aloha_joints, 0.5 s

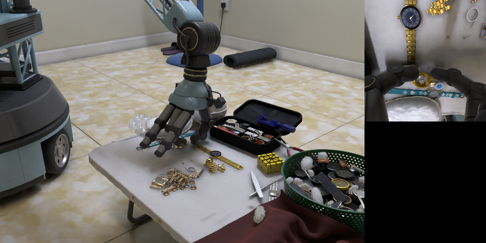R joints -100 72 -39 71 38 54 100, 251 780 265, 11 -9 -99, 73 -67 14, 18, tips 0 -22 158, 30 122 159, 0 20 160, -30 123 159. Torso joints 29. Camera 1136 874 723, -91 -11 -41, -12 99 -1
[-1.738, 1.257, -0.683, 1.239, 0.670, 0.944, 1.743, 0.12, 0.000, -0.022, 0.158, 0.030, 0.122, 0.159, 0.000, 0.020, 0.160, -0.030, 0.123, 0.159, 0.029]

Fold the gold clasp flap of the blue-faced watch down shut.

[-1.731, 1.270, -0.679, 1.225, 0.671, 0.940, 1.746, 0.12, 0.000, -0.023, 0.158, 0.030, 0.126, 0.156, 0.000, 0.020, 0.160, -0.030, 0.125, 0.156, 0.029]
